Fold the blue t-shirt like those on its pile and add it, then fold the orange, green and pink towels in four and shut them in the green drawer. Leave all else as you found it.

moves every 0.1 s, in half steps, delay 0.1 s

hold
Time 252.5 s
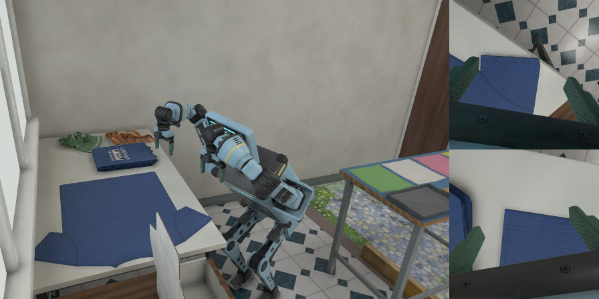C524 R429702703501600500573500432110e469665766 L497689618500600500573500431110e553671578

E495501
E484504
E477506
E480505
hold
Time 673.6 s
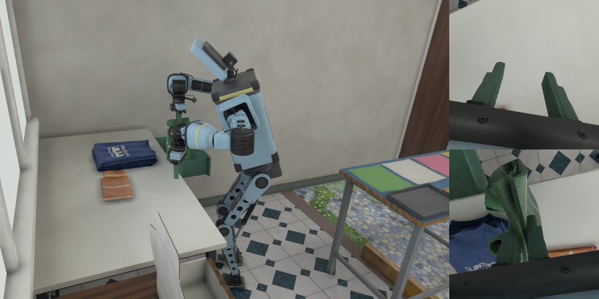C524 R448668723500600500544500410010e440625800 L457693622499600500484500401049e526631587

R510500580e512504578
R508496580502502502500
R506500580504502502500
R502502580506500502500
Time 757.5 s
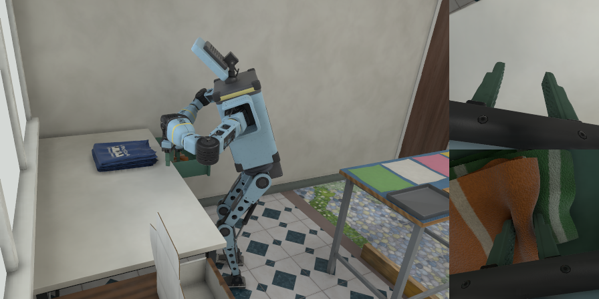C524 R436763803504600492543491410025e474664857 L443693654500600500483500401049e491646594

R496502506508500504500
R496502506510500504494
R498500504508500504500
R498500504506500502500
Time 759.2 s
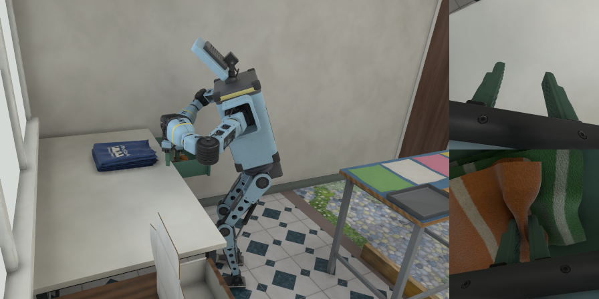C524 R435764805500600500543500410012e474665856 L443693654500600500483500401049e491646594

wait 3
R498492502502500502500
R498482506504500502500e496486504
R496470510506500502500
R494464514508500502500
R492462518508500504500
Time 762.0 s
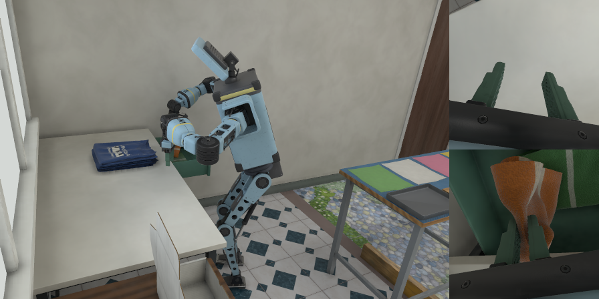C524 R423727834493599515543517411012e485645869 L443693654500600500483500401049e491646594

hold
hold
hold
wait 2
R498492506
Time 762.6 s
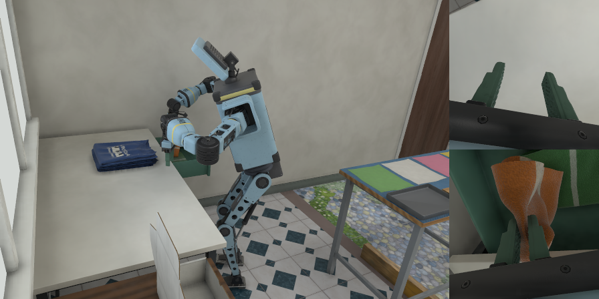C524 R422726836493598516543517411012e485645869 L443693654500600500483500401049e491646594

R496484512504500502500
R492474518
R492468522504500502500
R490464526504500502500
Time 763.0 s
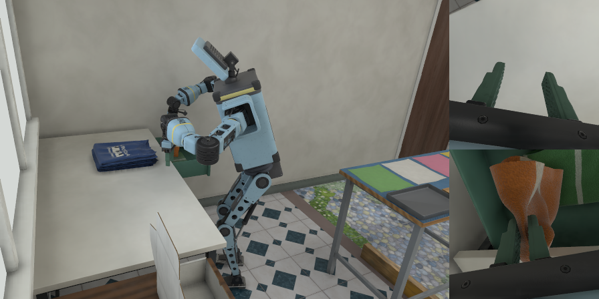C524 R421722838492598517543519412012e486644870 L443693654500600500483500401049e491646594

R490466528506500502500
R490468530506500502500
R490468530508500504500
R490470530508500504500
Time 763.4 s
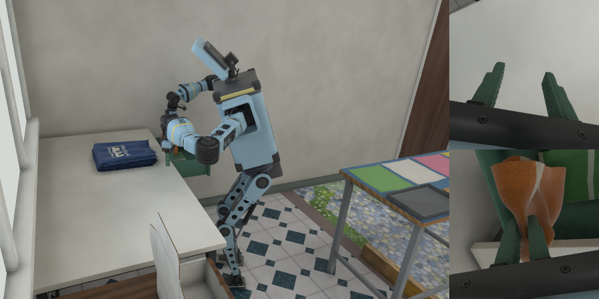C524 R419715844490598520542522412012e488641871 L443693654500600500483500401049e491646594

R490470530508500504500
R490476528
R492484522506500502500
hold
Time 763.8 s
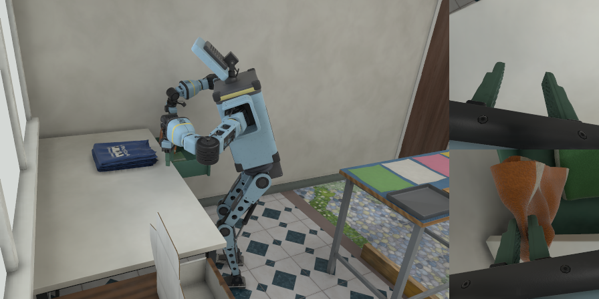C524 R416710850488596524542527413011e490640872 L443693654500600500483500401049e491646594

hold
R500498500
hold
hold
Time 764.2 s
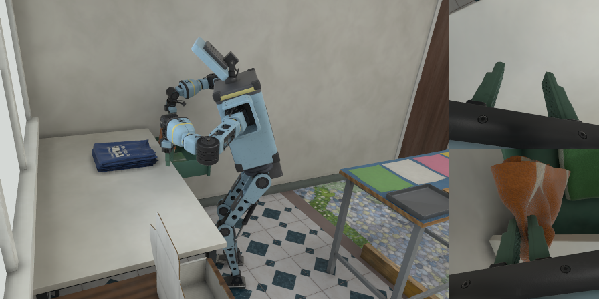C524 R416709851488596525542528414011e490640872 L443693654500600500483500401049e491646594

hold
hold
R500500500
hold
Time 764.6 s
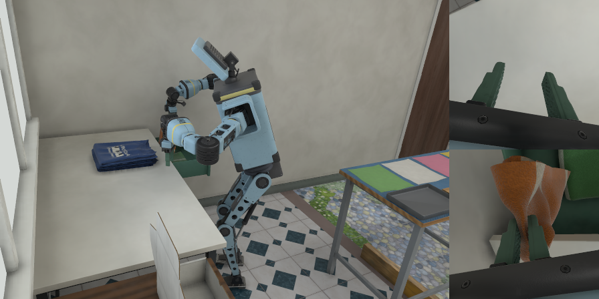C524 R416709851488596525542528414011e490640872 L443693654500600500483500401049e491646594

hold
hold
hold
hold
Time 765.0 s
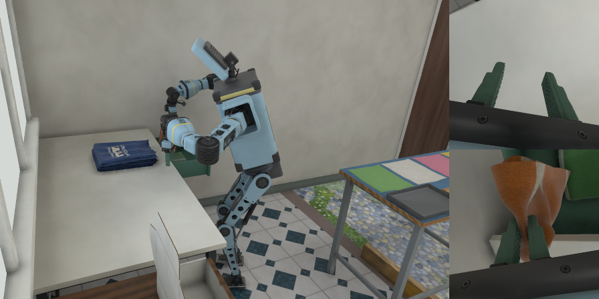C524 R416709851488596525542528414011e490640872 L443693654500600500483500401049e491646594

hold
hold
hold
hold
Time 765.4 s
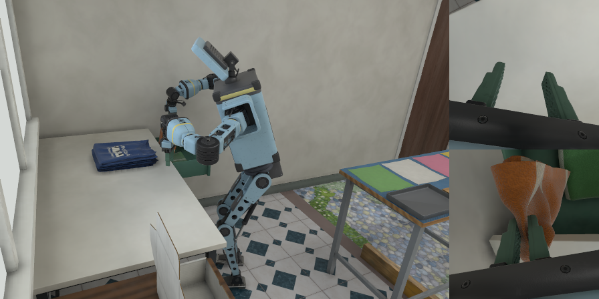C524 R416709851488596525542528414011e490640872 L443693654500600500483500401049e491646594

hold
hold
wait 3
R498504506504500502500
R496510512506500504500
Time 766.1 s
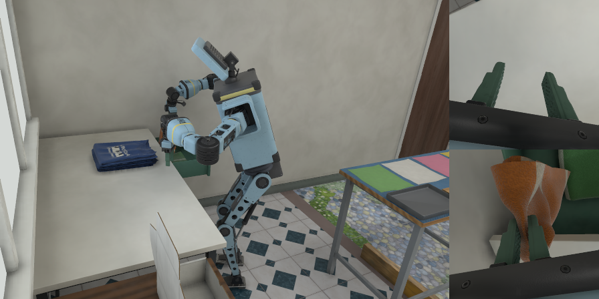C524 R416709851488596525542528414011e490640872 L443693654500600500483500401049e491646594

R494518518508500504500e494498498
R492524518512502506500
R494528510512500506500
R500530502510500506500
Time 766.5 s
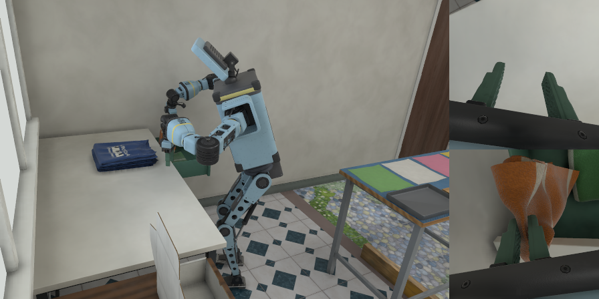C524 R415713854486594530541534415011e489640872 L443693654500600500483500401049e491647594

R504530494510500506500
R506526486508500504500
R510520478506500502500
R512510472506500502500
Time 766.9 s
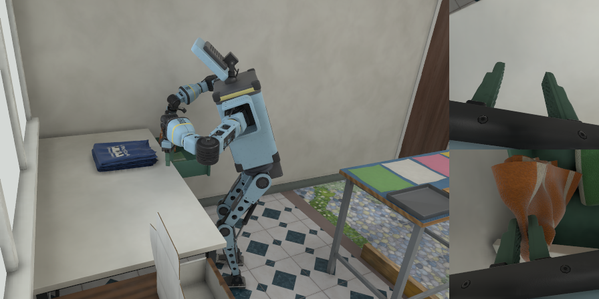C524 R416719853482592536540540417011e488642871 L443693654500600500483500401049e491647593

R514506470506500502500
R514504470
R516504470504500502500
R514502468
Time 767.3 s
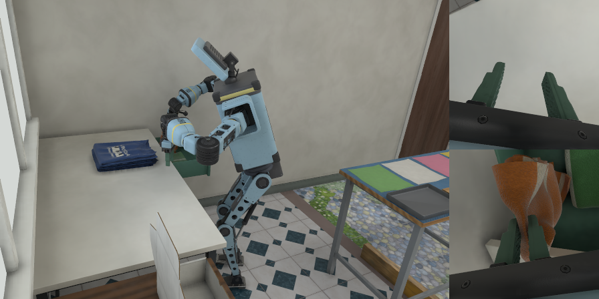C524 R419721847481590539539543419011e486644870 L443693654500600500483500401049e491647593

R514504468504500502500
R514506470504500502500
R514506470506500502500
R514506470
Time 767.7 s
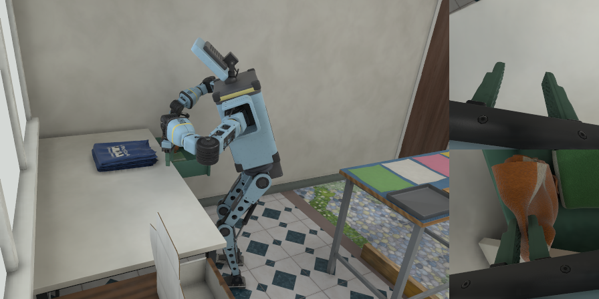C524 R422722840480589540539545420011e484645869 L443693654500600500483500401049e491647593

R514506470504500502500
R514508470504500502500e482502490
R514510470506500502500
R512510472506502502500
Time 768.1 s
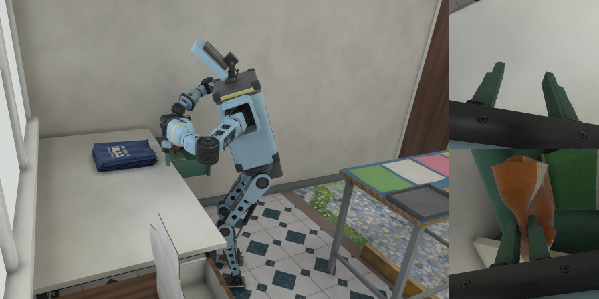C524 R425724834479588543538547421011e481646867 L443693654500600500483500401049e491647594

R512512472506500502500
R512514472506500502500
R514516472504500502500
R512516474504500502500
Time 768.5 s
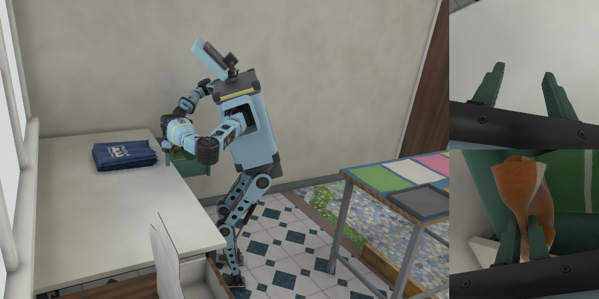C524 R428726828478586546537551422011e477649864 L443693654500600500483500401049e491647593

R512518476506500502500
R512520476506500502500
R510516480504500502500
R506512486
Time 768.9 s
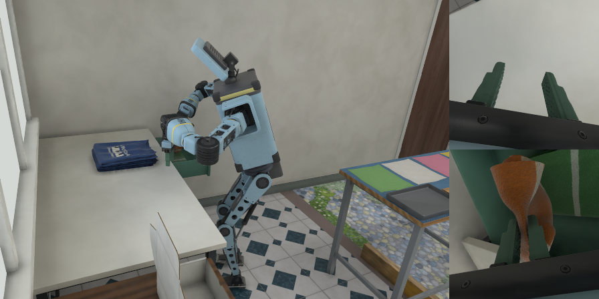C524 R430730822477584548537554424011e473652860 L443693654500600500483500401049e491647594

R502506494502500502500
hold
hold
hold
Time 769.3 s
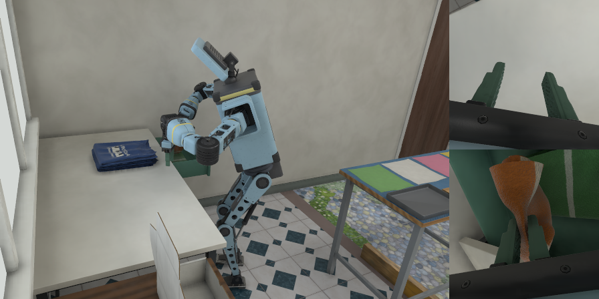C524 R431732820476584549536554424011e472654859 L443693654500600500483500401049e491647594

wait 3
R504504494
R506508488
R508514482504500502500
R508518480
R510522478504500500500
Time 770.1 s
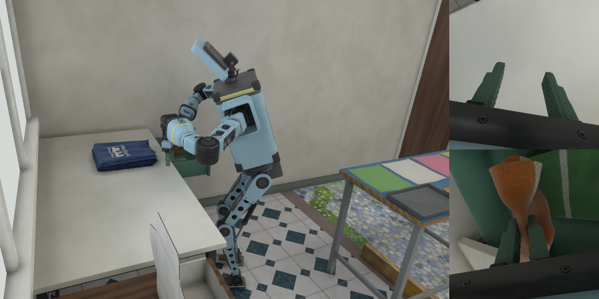C524 R432733818476583549536555425011e470655857 L443693654500600500483500401049e491647593

R512522478
R512522478504500502500e484514478
R510522478
R508526480
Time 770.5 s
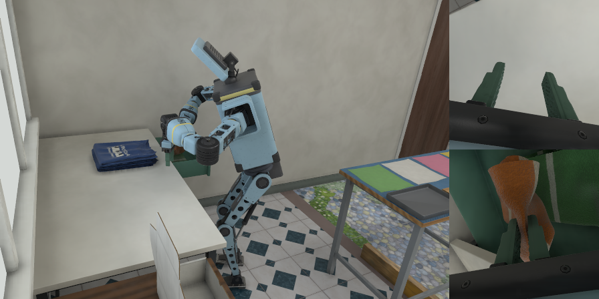C524 R435738814475582551536557426011e467659853 L443693654500600500483500401049e491647594

R508528482502500500500
R508526482504500502500
R508526482
R508528482
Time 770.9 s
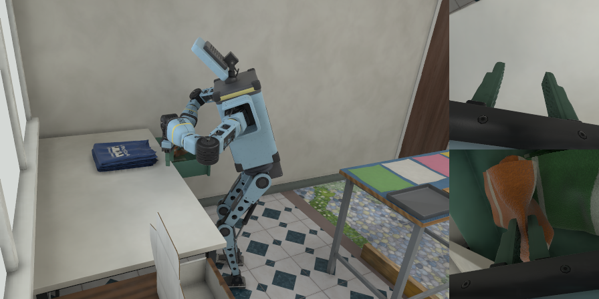C524 R437744809475582552535558427011e465664848 L443693654500600500483500401049e491646594

R508528484
R508528486
R508530486502500500500
R506530486
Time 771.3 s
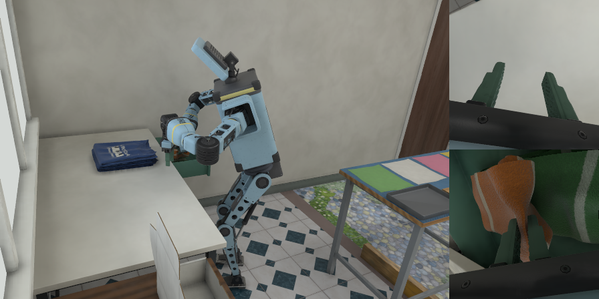C524 R438750806475581552535558427011e464668844 L443693654500600500483500401049e491646594

R506528486e492516480
R504524490e494510484
R502518494
R502508498
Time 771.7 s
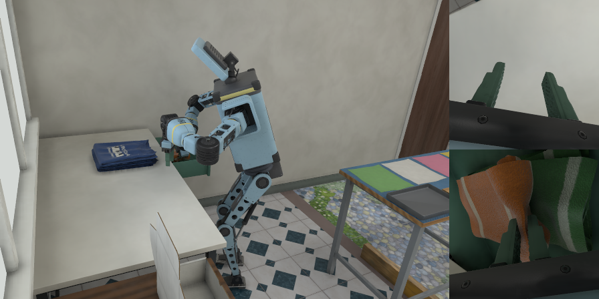C524 R440756803475581553535559427011e463672840 L443693654500600500483500401049e491647594

hold
hold
R500500500
R500500500500500500510
R500502500500500500503
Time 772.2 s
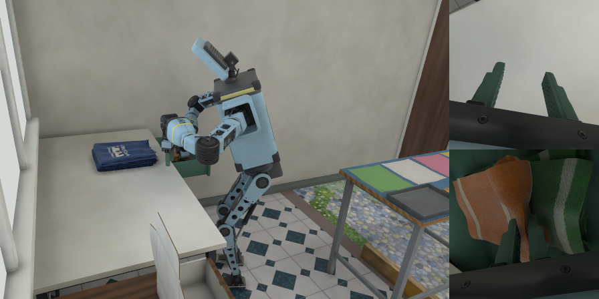C524 R440757803475581553535559427011e463673840 L443693654500600500483500401049e491646594

R500502500502500502509
R500504498
R500504498
R500502500500500500497
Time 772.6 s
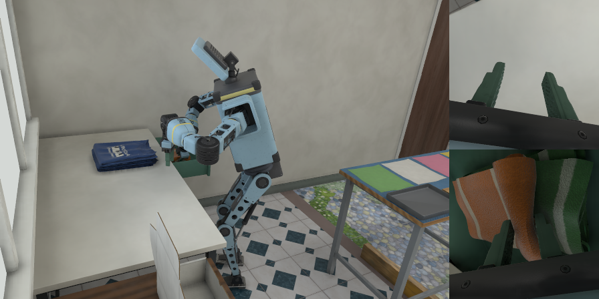C524 R440758803474581553535559427029e463673839 L443693654500600500483500401049e491646594

R500500500
hold
hold
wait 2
R504496490494500496506
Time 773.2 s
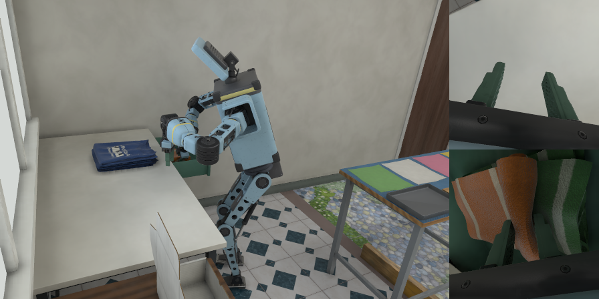C524 R440758803474581553535559427026e463674839 L443693654500600500483500401049e491646594

R510490478488500494512
R514478468480500492500
R518466462476500490504
R514454468474500488500
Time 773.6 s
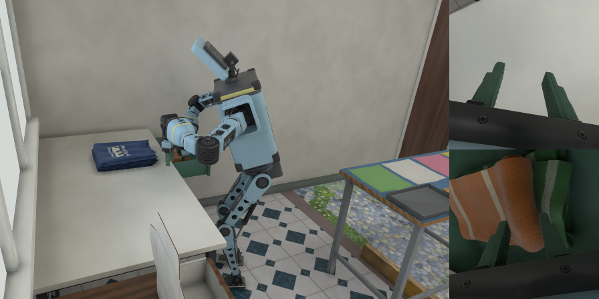C524 R442755798478587544538549422042e463672841 L443693654500600500483500401049e491646594

R510450480476500490504
R506446494478500492500e514458542
R506444502478498494505
R504444508480498496500
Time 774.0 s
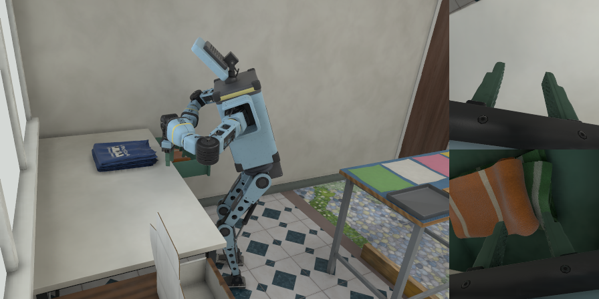C524 R444744794485595528541532415051e466665849 L443693654500600500483500401049e491646594

R504446514480500496503
R506454526482500498500
R506462540484500500500
R506470548486498502500
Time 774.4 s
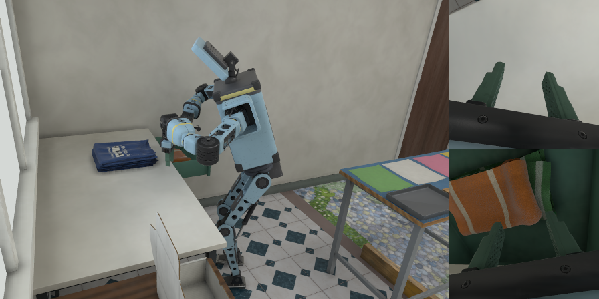C524 R446733798486598515542519411054e474657860 L443693654500600500483500401049e491646594

R506474550488498502505
R508480552490500502500
R510484554490500502500
R512490556490498502500
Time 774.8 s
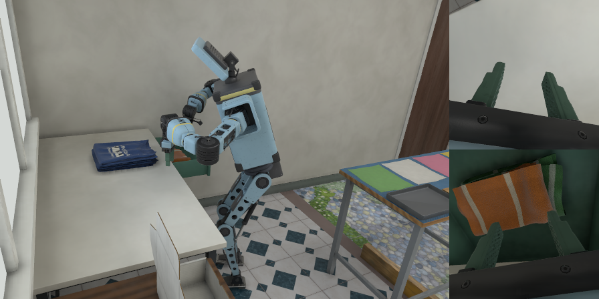C524 R447728809485599506542512410059e488650870 L443693654500600500483500401049e491646594

R514494556490498502505
R514498556490500504500
R516500556490500504503
R516500556492500504500
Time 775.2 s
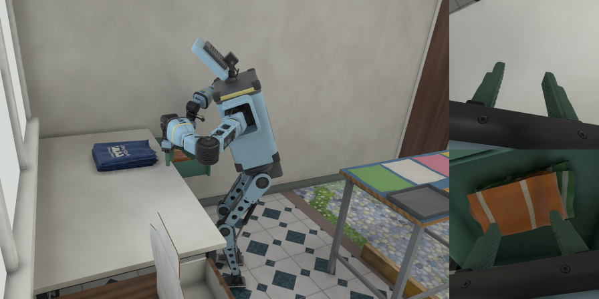C524 R450726821483599498543505410067e504644877 L443693654500600500483500401049e491646594

R518500554494500506500
R520500554494500506500
R520500554492498504503
R516498544
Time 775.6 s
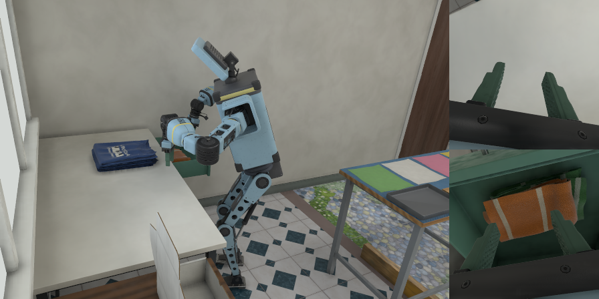C524 R454726833479598492543502410070e519639879 L443693654500600500483500401049e491646594

R512498530496500502500
R506500516
hold
hold
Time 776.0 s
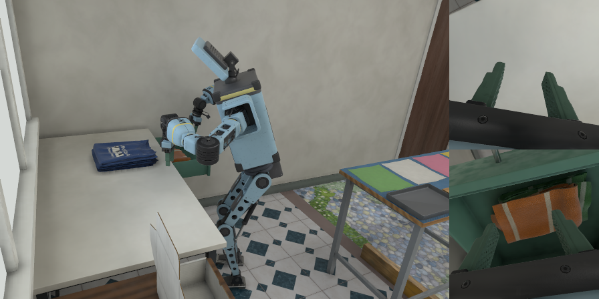C524 R456726838478597489543500410070e526636879 L443693654500600500483500401049e491646594

hold
R490504498500500500497
R476510500500500500493
R460518500500500502500
R450524500498500502494
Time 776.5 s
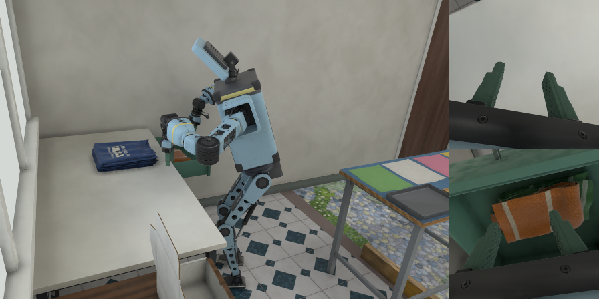C524 R454727838478597489543500410063e524637879 L443693654500600500483500401049e491646594

R448526500498500502500
R448528500500500504495
R450530498
R450532496500500502497
